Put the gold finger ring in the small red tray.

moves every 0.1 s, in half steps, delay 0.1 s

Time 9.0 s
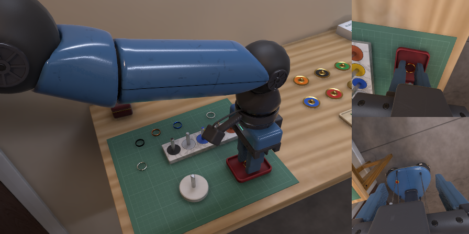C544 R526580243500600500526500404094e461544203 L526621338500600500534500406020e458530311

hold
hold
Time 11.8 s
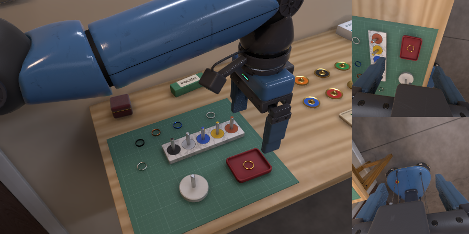C544 R526579243500600500526500404094e461544203 L526594338500600500534500406093e452535308

hold
hold
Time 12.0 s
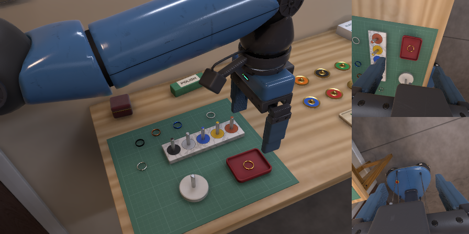C544 R526580243500600500526500404094e461544203 L526594338500600500534500406093e452535308

done
